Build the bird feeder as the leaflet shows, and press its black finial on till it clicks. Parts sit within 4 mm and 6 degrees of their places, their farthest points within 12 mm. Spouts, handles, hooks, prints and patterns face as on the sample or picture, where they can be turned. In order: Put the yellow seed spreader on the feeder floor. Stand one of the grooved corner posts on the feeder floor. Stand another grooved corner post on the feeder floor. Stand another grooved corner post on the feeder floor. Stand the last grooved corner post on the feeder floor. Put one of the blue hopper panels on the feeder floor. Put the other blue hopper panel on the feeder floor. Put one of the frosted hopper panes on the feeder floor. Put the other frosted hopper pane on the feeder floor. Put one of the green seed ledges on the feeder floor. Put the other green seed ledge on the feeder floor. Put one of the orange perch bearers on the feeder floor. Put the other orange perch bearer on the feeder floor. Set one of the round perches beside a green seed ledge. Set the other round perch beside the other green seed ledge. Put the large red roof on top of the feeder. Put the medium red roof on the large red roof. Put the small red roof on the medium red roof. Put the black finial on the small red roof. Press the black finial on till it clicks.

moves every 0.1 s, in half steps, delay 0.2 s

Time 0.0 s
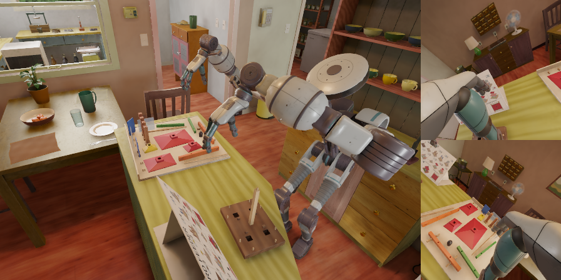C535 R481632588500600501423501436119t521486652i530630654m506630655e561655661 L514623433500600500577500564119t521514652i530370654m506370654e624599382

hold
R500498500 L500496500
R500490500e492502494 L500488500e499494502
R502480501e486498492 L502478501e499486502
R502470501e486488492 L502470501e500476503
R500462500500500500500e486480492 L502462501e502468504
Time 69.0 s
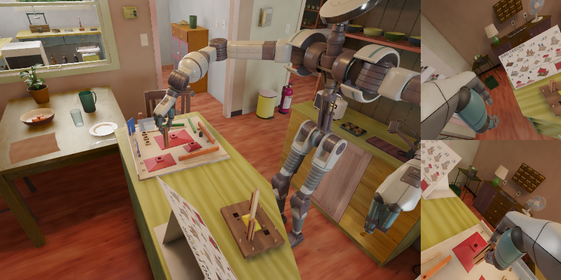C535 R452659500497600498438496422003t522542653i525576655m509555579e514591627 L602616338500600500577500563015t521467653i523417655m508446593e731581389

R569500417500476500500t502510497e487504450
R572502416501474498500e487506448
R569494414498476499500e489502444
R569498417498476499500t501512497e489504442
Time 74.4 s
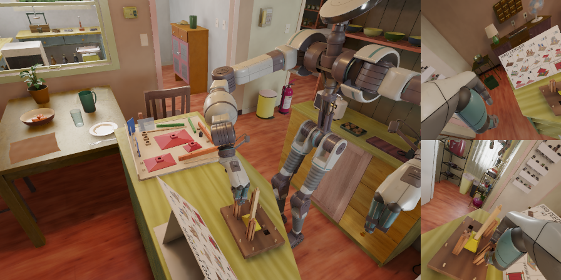C535 R529674406502600495529495404002t522541653i524576655m508550580e521609544 L602616338500600500577500563015t521467653i523417655m508446593e731581389

R500520500
R500518500
R500510500
R500504500
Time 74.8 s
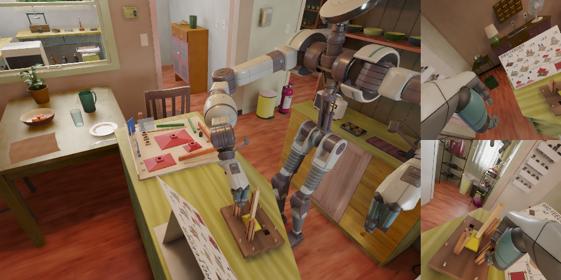C535 R529675406503600495529494404001t522541653i524576655m508550580e521610544 L602616338500600500577500563015t521467653i523417655m508446593e731581389

R500502500
hold
hold
hold
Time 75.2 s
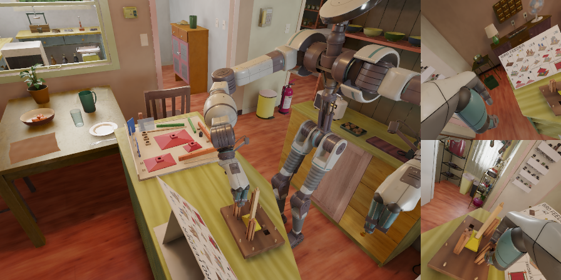C535 R529675406503600495529495404002t522541653i524576655m508550580e521610544 L602616338500600500577500563015t521467653i523417655m508446593e731581389

Rt501508498i501492498
Rt500503499i500497499
Rt500499500i500501500
hold
Rt500499500i500501500
R500504500t500499500
Rt500497500i499503500
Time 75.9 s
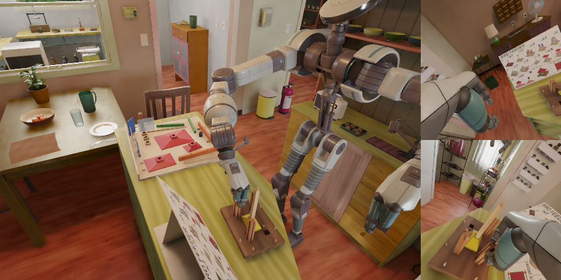C535 R529675406503600496529495404004t521539653i523578655m508550580e521610544 L602616338500600500577500563015t521467653i523417655m508446593e731581389

Rt500494500i499505500m500500503
Rm500502506
Rm501501507
hold
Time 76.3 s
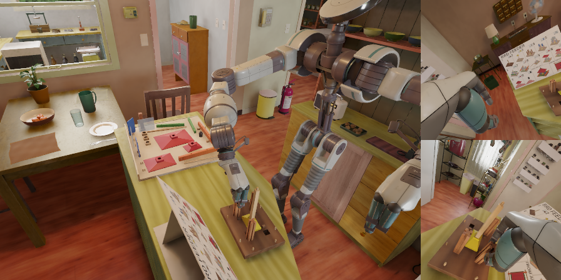C535 R529675406503600496529495404010t521535653i523582655m508550582e521610544 L602616338500600500577500563015t521467653i523417655m508446593e731581389

Rm500503506
R500498500m500503505
R500482500e496482499
R500462500m500501502
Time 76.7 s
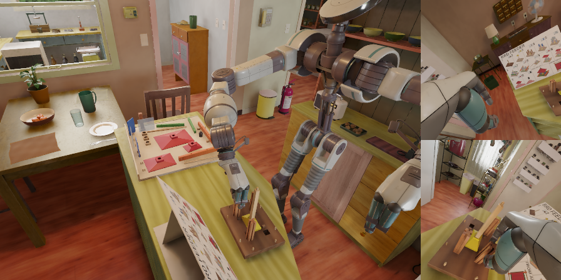C535 R529675406503600496529495404014t521533653i523583655m509553589e521610544 L602616338500600500577500563015t521467653i523417655m508446593e731581389

R499440502
R496434509501502498500m500500501
R473444533500510500500e478462536
R450462560502516501500e468464566
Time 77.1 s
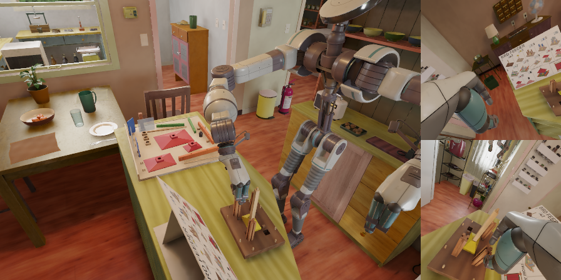C535 R528663407503600496528495404015t521533653i523583655m509554592e519603545 L602616338500600500577500563015t521467653i523417655m508446593e731581389

R433482580502520501500e468474583
R431498586502522501500e472482589
R431498586502524504500e476482589
R432502584503524502500e481486586
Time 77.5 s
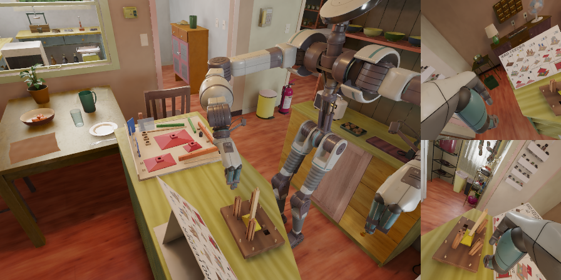C535 R516658422500600496514496401015t521533653i523583655m509554593e512597562 L602616338499600500577500563015t521467653i523417655m508446593e731581389

R432502584503522502500e485486584
R432500584503522502500e489486582
R432500584502522501500e493488580
R431500586500522503500e496488579
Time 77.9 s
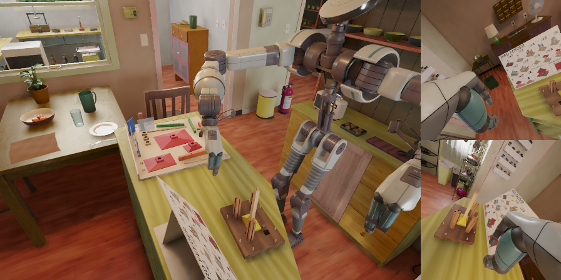C535 R501658441498600497497497400015t521533653i523583655m509554593e509594580 L602616337499600500577500563015t521467653i523417655m508446593e731581389

R431500586502524504500e498488576
R432502584503524502500e502490571
R431502583503522502500e504492568
R431500583503522502500e505492566
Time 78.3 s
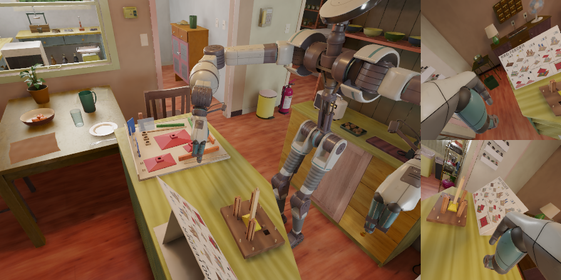C535 R486658460495600499479498402015t521533653i523583655m509554593e509591597 L602616338500600500577500563015t521467653i523417655m508446593e731581389

R432502584502524504500e507494565
R432500584502524504500e508494563
R432498584502522504500e510492560
R431500586503522502500e511494556
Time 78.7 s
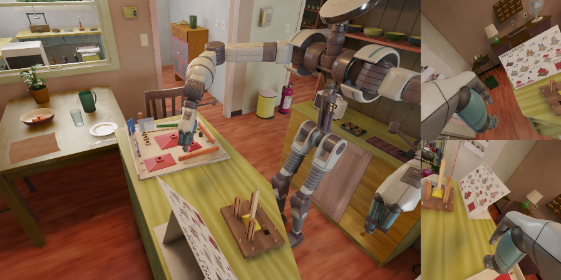C535 R473658476493600501464498407015t521533653i523583655m509554593e510590612 L602616337500600500577500563015t521467653i523417655m508446593e731581389

R432500584503522502500e513494552
R432502584502522504500e513496550
R431500583502524504500e514496545
R432502584502524504500e513496542
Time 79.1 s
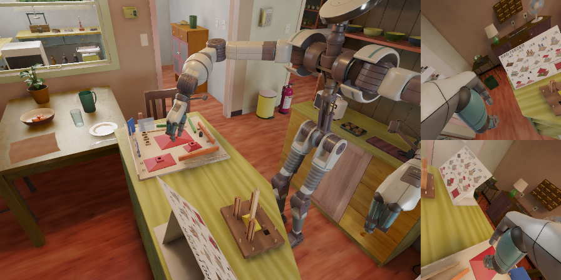C535 R459658495492600503449499414015t521533653i523583655m509554593e513589624 L602616338499600500577500563015t521467653i523417655m508446593e731581389

R431498583502524504500e513494540
R432502584503522502500e512498534
R432502584503522502500e513498532
R431498583502524504500e513496530
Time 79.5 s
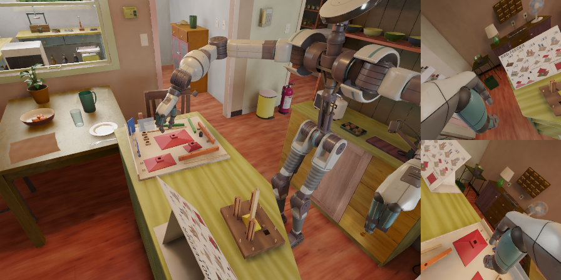C535 R442658516490599507433499426015t521533653i523583655m509554593e516588633 L602616338500600500577500563015t521467653i523417655m508446593e731581389

R432500584502524504500e510498527
R432502584502522504500e508500523
R430500585502522504500e508500519
R429496582502524504500e508498513
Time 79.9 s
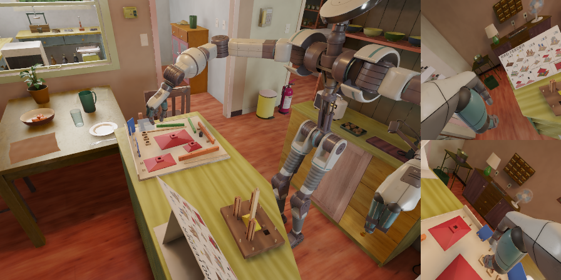C535 R427659535490599510421498438015t521533653i523583655m509554593e518588638 L602616338500600500577500563015t521467653i523417655m508446593e731581389

R432500584502524504500e504500511
R434506585502522504500e504502511
R431500583502522504500e502500504
R430498580502522504500e500500497
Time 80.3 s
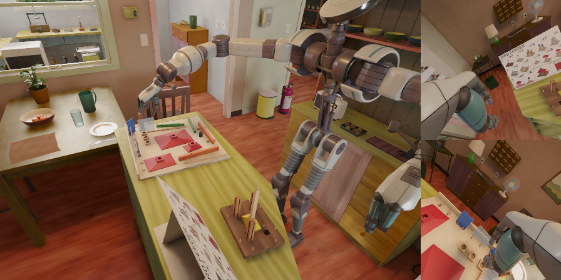C535 R413659554490599512412496453015t521533653i523583655m509554593e519588641 L602616338500600500577500563015t521467653i523417655m508446593e731581389

R441516573502520504500e496508492
R452532561502518504500e496514492
R472538534
R490538510
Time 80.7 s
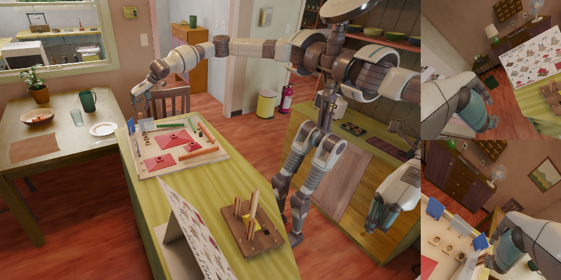C535 R400661570490598514406495467015t521533653i523583655m509554593e519589640 L602616338500600500577500563015t521467653i523417655m508446593e731581389

R498522499502500501500
hold
R503502500
hold
